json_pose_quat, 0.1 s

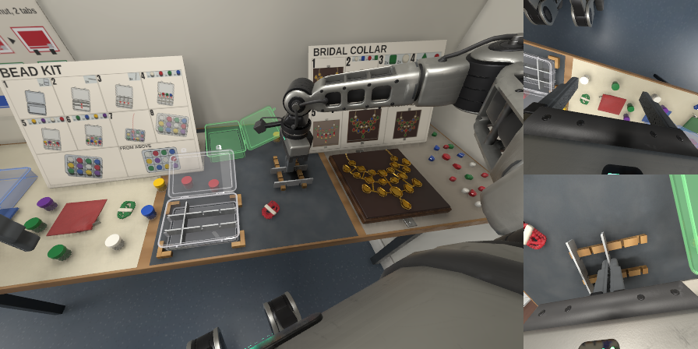R 437 -257 26, 0 0 -100, 97 -26 0, 2. L 350 283 172, 0 0 -100, 19 98 0, 110. Base. Head -23 49. Camera 112 -31 433, 61 -26 -75, -39 -92 0
{"right": {"position": [0.437, -0.257, 0.026], "rotation": [0.001, -0.793, -0.610, 0.002], "gripper": 0.002}, "left": {"position": [0.350, 0.283, 0.172], "rotation": [0.000, -0.098, -0.995, 0.001], "gripper": 0.110}, "base": [0.000, 0.000, 0.000], "head": [-0.404, 0.849]}

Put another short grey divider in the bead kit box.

{"right": {"gripper": 0.000}}
